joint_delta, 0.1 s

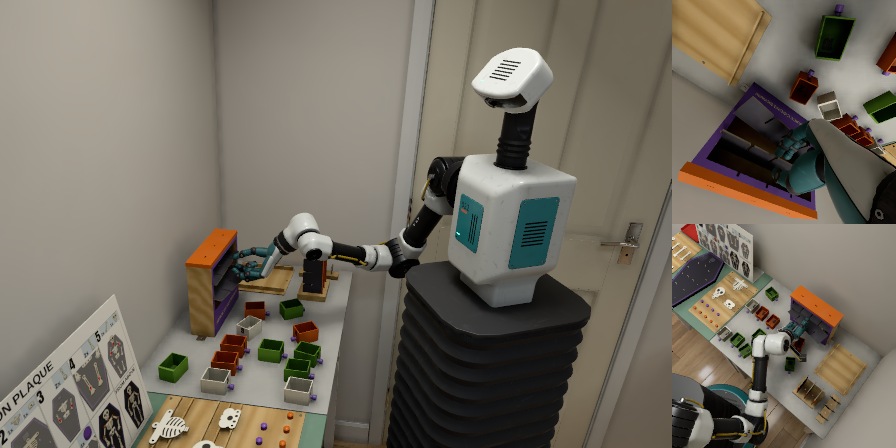R joints 2 27 113 7 -67 -143, 515 -424 182, 92 -38 -7, -1 14 -99, 17, tips 15 32 125, 24 61 125, 6 67 126, -10 41 64, -22 40 58. Torso joints 395. Base. Camera 666 820 831, -31 -87 -39, -95 31 5

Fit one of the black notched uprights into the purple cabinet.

R530499530491450668498t500499500i500500500m501495499r500500500l500500500 B500500500
